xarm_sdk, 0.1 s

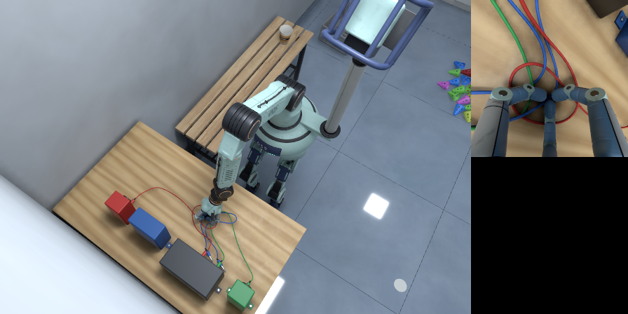R 510 -47 3, 36 -16 -92, 4 -98 19, 10, tips 0 -14 132, 11 6 133, -11 7 132. Base. Camera 862 332 1551, -39 -25 -89, -57 82 2
arm.set_servo_cartesian([510.1, -46.8, 3.5, 168.4, -20.5, 6.7])
arm.set_gripper_position(62)
arm.move_thumb(0.0, -13.8, 132.4)
arm.move_index(10.9, 6.5, 133.0)
arm.move_middle(-10.9, 7.2, 132.4)
base.move(0.0, 0.0, 0.0)

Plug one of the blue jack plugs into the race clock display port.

arm.set_servo_cartesian([510.2, -48.7, -1.2, 168.0, -20.4, 6.8])
arm.set_gripper_position(31)
arm.move_thumb(0.0, -15.6, 132.5)
arm.move_index(5.9, 3.5, 132.0)
arm.move_middle(-6.9, 4.2, 132.4)
base.move(0.3, -0.1, 0.0)
